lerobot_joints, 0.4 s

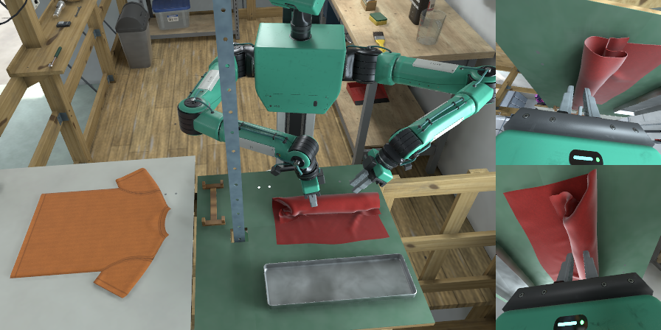R joints 94 12 -90 81 100 -81 149, 607 70 989, -4 20 -98, -98 -17 0, 20. L joints 109 61 -112 114 118 -51 141, 542 203 994, 10 -58 -81, 99 16 1, 20. Torso joints 594. Base. Camera 1506 6 1984, -72 -11 -69, -12 99 -3
{"right_j1.pos": 94.5, "right_j2.pos": 11.7, "right_j3.pos": -90.4, "right_j4.pos": 81.2, "right_j5.pos": 100.3, "right_j6.pos": -81.2, "right_j7.pos": 149.1, "right_grip.pos": 18, "left_j1.pos": 109.0, "left_j2.pos": 61.3, "left_j3.pos": -111.9, "left_j4.pos": 113.9, "left_j5.pos": 117.8, "left_j6.pos": -51.5, "left_j7.pos": 140.7, "left_grip.pos": 18, "t1.pos": 594.4, "forward.pos": 0.0, "left.pos": 0.0, "turn_left.pos": 0.0}

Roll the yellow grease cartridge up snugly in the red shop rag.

{"right_j1.pos": 94.8, "right_j2.pos": 10.6, "right_j3.pos": -89.8, "right_j4.pos": 78.1, "right_j5.pos": 100.5, "right_j6.pos": -82.1, "right_j7.pos": 147.2, "right_grip.pos": 18, "left_j1.pos": 105.7, "left_j2.pos": 57.4, "left_j3.pos": -110.3, "left_j4.pos": 104.8, "left_j5.pos": 121.0, "left_j6.pos": -52.8, "left_j7.pos": 134.5, "left_grip.pos": 18, "t1.pos": 597.9, "forward.pos": 0.0, "left.pos": 0.0, "turn_left.pos": 0.0}
